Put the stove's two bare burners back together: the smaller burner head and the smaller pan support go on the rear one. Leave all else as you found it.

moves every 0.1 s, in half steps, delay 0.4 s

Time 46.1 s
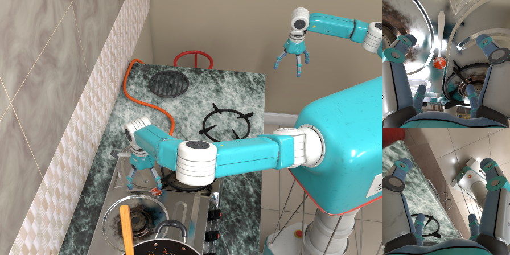C546 R597783609500600500525500403126t500430623i569500623m500570623r431500624e666737588 L459788471502600497431504572114t500564623i564500623m500436623r437500623e496705418

L564496592498486497500
L562496593498486497500
L563498590499486496500
L561498592499486496500
L563500590498486497500
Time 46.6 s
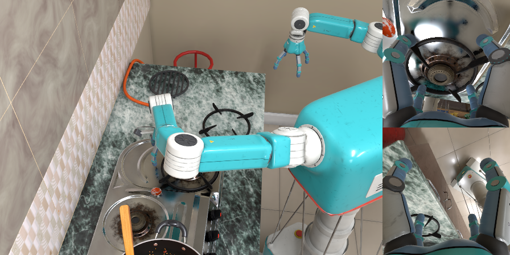C546 R597783609500600500525500403126t500430623i569500623m500570623r431500624e666737588 L475788496505600495423507563114t500564623i564500623m500436623r437500623e488713431

L564506592498486497500
L563512590499486496500
L562522589499488496500
L559528585499488498500e519528593
L557540582499488498500e527528590
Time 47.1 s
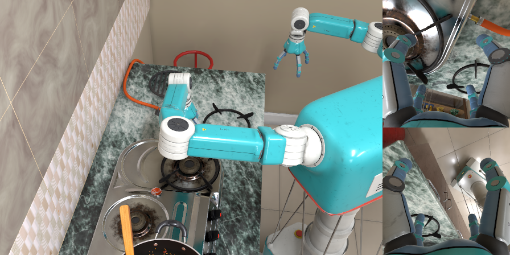C546 R597783609500600500525500403126t500430623i569500623m500570623r431500624e666737587 L492788522509599494415511552114t500564623i564500623m500436623r437500623e483721453

L553548580501490497500
L549556573501492497500
L546558565499492498500
L536544550500494500500
L525528534502496499500
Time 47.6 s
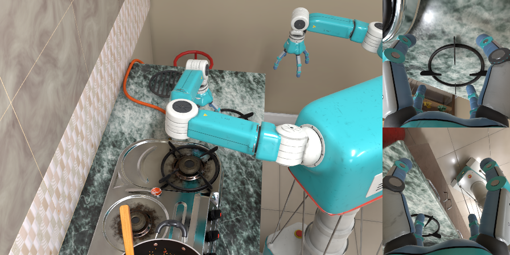C546 R597783609500600500525500403126t500430623i569500623m500570623r431500624e666737587 L506794543512599494411514543114t500564623i564500623m500436623r437500623e487729479

L513514516
hold
hold
hold
hold
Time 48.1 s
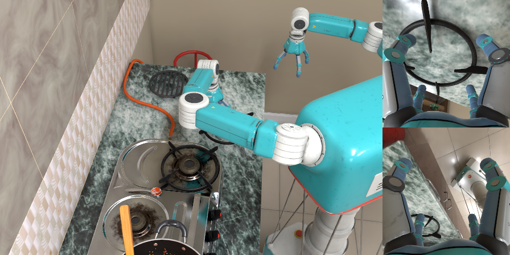C546 R597784610500600500525500403126t500430623i569500623m500570623r431500624e666737587 L518808561514599494408516536114t500564623i564500623m500436623r437500623e496738495

L503510493500496500500
L505524489500494500500
L503536491
L502542496
L501536497
L502522499
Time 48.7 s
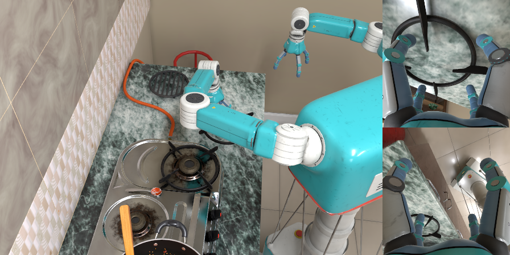C546 R597783609500600500525500403126t500430623i569500623m500570623r431500624e666737587 L519810562515599495408516535114t500564623i564500623m500436623r437500623e497739496

L501508497501500502500
hold
hold
hold
Lt500499500i485500501m500492499r515500501
